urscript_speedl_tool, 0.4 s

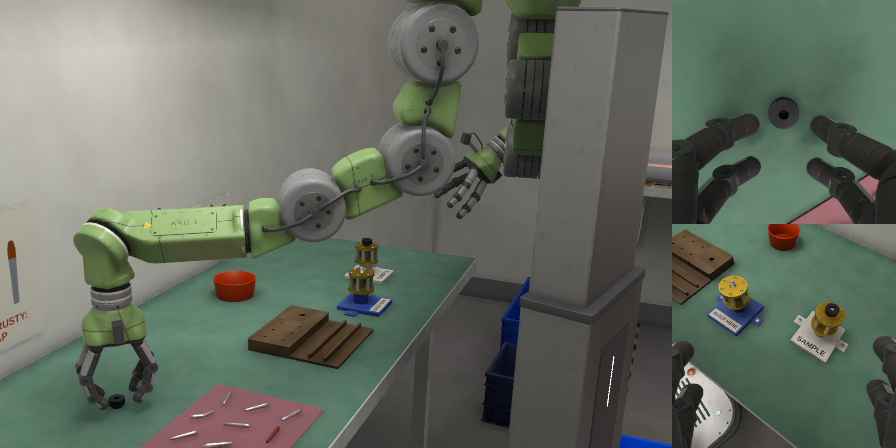R 261 390 1640, -73 68 -10, -22 -8 97, 126, tips 18 -74 147, 18 74 147, -18 74 147, -18 -74 147. L -331 572 1035, 1 100 0, 90 -1 43, 37, tips 18 26 147, 18 -26 147, -18 -26 147, -18 26 147. Base. Camera 1407, 1 27 96, 100 -2 0

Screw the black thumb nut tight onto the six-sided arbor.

speedl(in_tool([0.000, 0.000, 0.000, 0.00, 0.00, 0.00]), a=5) # right
rq_move(0) # right
set_thumb([0.000, 0.000, 0.000]) # right
set_index([0.000, 0.000, 0.000]) # right
set_middle([0.000, 0.000, 0.000]) # right
set_ring([0.000, 0.000, 0.000]) # right
speedl(in_tool([0.005, -0.002, 0.012, 0.00, 0.00, 0.00]), a=5) # left
rq_move(180) # left
set_thumb([0.000, 0.000, 0.000]) # left
set_index([0.000, 0.000, 0.000]) # left
set_middle([0.000, 0.000, 0.000]) # left
set_ring([0.000, 0.000, 0.000]) # left
set_base([0.000, 0.000, 0.000])
